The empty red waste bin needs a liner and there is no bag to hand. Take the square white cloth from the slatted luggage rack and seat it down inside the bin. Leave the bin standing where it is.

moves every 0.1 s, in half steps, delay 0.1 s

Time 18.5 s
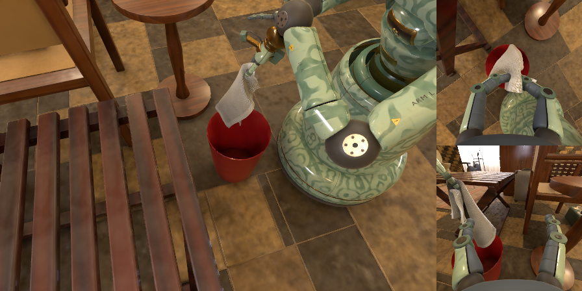C561 R523615412412507452452491587083t500450596i500549597e618594453 L511612368460590516536500593001t500510594i500498591e552595307

L532518481
L529532483
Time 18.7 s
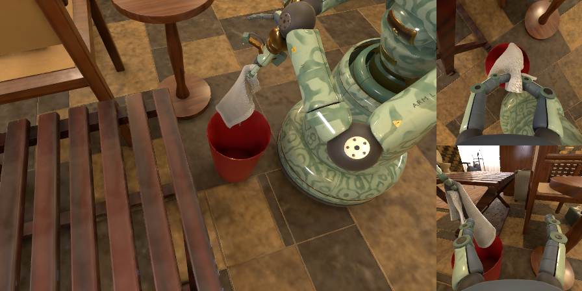C561 R523615412412507452452491587083t500450596i500549597e618594453 L514613367460590516537500593001t500510594i500498591e553595307

L521548488
L513562492
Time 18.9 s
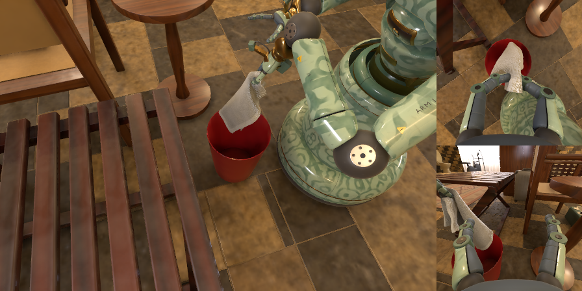C561 R523615412412507452452491587083t500450596i500549597e618594453 L516617365460590516536500593001t500510594i500498591e557598304

L508572494e529522491
L503582499e527522496
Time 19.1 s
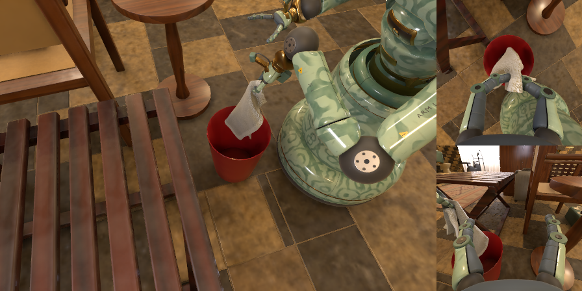C561 R523615412412507452452491587083t500450596i500549597e618594453 L517625364460590516536500593001t500510594i500498591e560601303

L500592500e526524505
L499594504e526526511
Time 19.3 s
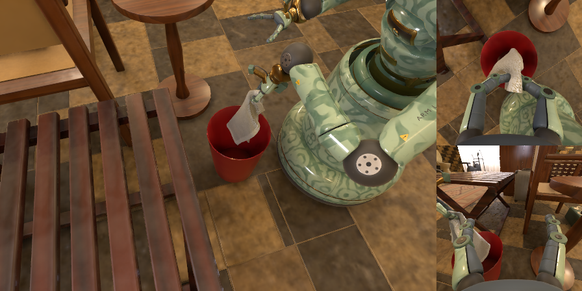C561 R523615412412507452452491587083t500450596i500549597e618594453 L517634364460590516536500593001t500510594i500498591e563603302

L497594503e521526518
L494594504e516524522
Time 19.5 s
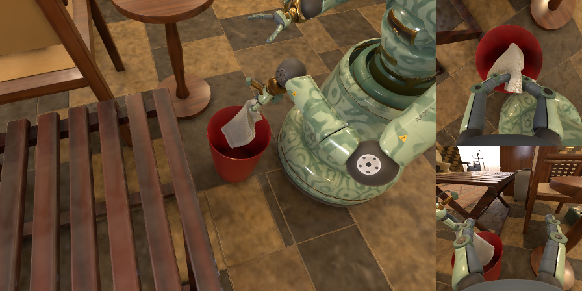C561 R523615412412507452452491587083t500450596i500549597e618594453 L517645365460590516536500593001t500510594i500498591e566606303

L492594504e512522527
L490594505e507520534
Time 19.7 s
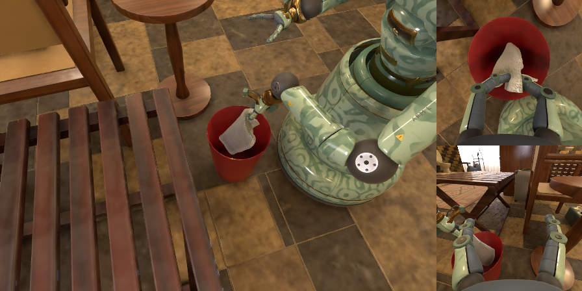C561 R523615412412507452452491587083t500450596i500549597e618595453 L516656365460590516536500593001t500510594i500498591e568609306

L489594507e505518542
L489592509e500518549
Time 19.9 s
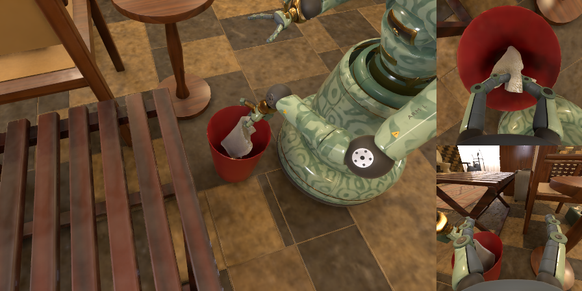C561 R523615412412507452452491587083t500450596i500549597e618594453 L515666366460590516537500593001t500510594i500498591e569611309

L489590507e496514556
L490582505
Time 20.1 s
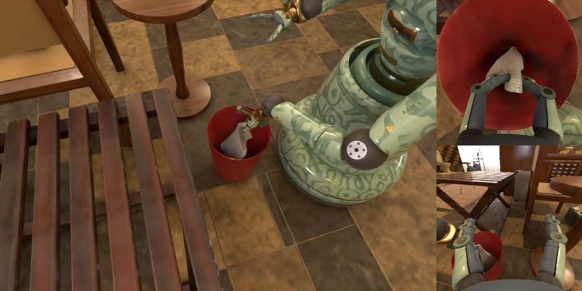C561 R523615412412507452452491587083t500450596i500549597e618594453 L514677367461590516537500593001t500510594i500498591e569613315

L490570505
L492558504
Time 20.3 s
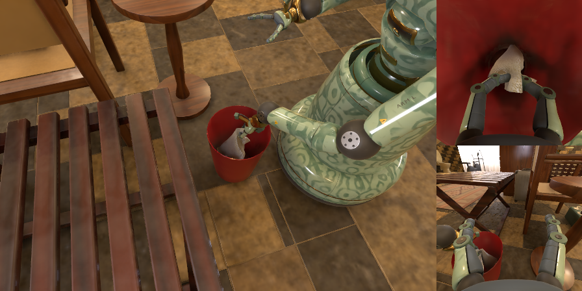C561 R523615412412507452452491587083t500450596i500549597e618594453 L512685368460590516537500593001t500510594i500498591e568614321

L496548501
L498538499
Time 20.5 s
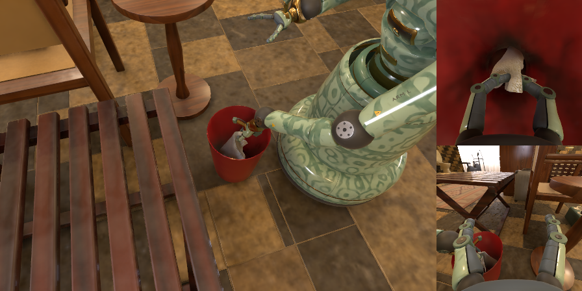C561 R523615412412507452452491587083t500450596i500549597e618594453 L512691368460590516537500593001t500510594i500498591e568614328

L500528500
L501514498
